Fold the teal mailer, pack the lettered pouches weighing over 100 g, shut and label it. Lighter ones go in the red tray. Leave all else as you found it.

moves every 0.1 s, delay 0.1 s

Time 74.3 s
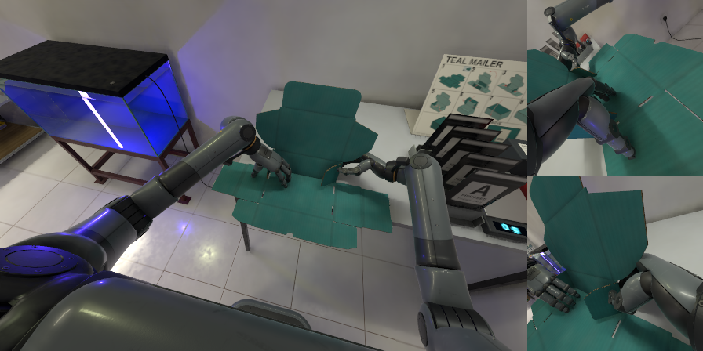C553 R562634355413549500502504600011t518541618i525567623m506570622r485576621e582617247 L503646355505600506404503529096t518513622i529394623m506394625r482393621e423605296

R487510491498510509500t499490503i500501501m500503501r501492500 Lm500496501
R492507497499509507500t501508498m500498499
R494505501499508505500t502514497i499494499m500497499 Lt500497501
R496503504499508505500t503521494i499489498m500495499r500497499e493504490 Lt500496501
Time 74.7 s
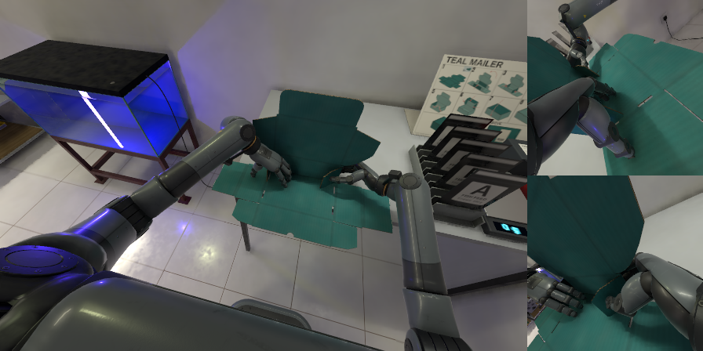C553 R557637352409540511514507599028t517528622i526572625m506574624r485569621e575623237 L503646355505600506404503528096t517513621i529394623m506392625r482393621e423605296

R497503504499508505500t503526489i499483495m500492498r500494498e496503491 Lt500495501
R497502503499506504500t503522489i499482494m500493498r501493498e495503492 Lt500494502
R498502503500505502500t502517492i499482494m500491498r501493498 Lt500494502
R498502504500505501500i498482494e497501495 Lt500493502
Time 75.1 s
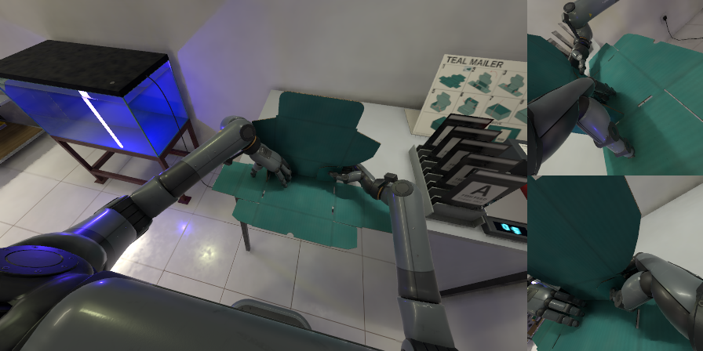C553 R556637353408534521525509596003t519546617i525564623m506566622r486566620e572624233 L503646355505600506404503528096t517512622i529394623m506392625r482393621e423605296

R497502504500504501500t502517492i498481494m500493499r500493499e500500494
R496502503500504501500t502520490i498480493m500493498e502500494 Lt500495501m500497501
R496503503499503501500m500492498e502501494 Lt500496500
R496503503499502501500t503521490i498479492r500493498e501501497
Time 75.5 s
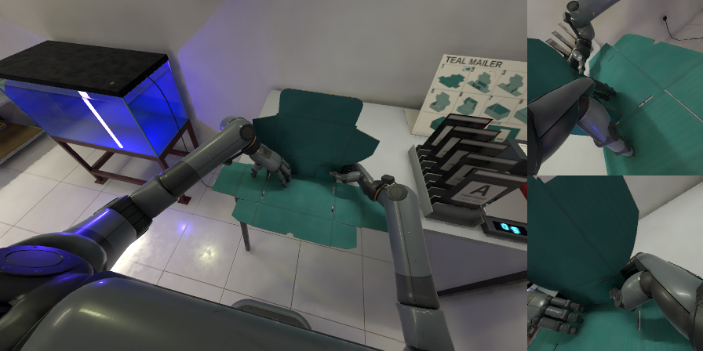C553 R556637354410533528532508594002t518546618i525563624m506564623r486564620e571625231 L503646355505600506404503528096t517511622i529394623m506393625r482393621e422605296

Rt502518492i498481493m500493498
R496503501499498500500t501512496i499485495m500495499r500495499 Lm500497500
R496503501499496500500t500507498i499490497m500497499r500496499
R497503501499495499500t500502499i500496499m500499499r500498500 Lm500496500
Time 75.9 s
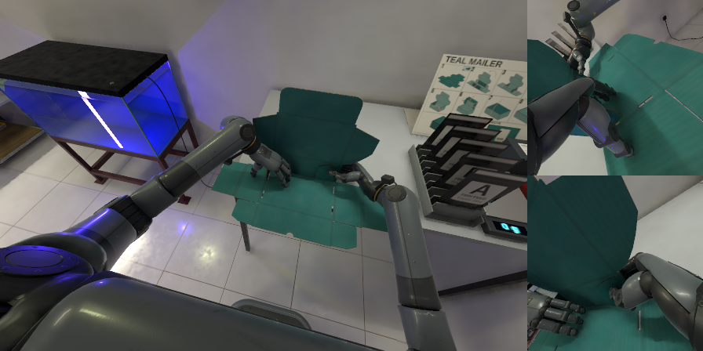C553 R556636354410532528532508594002t518546619i525563624m506564624r486564621e572624230 L503646355504600506404503529096t517511621i529394623m506393625r482393621e422605296

R497502501499495499500t500501499i500499500m500499500r500499500
R498502500499495499500t500500499i500501500m500500499r500500499
R499502500499495499500r500500499
R500502500499495498500t500500499m500501500r500500499
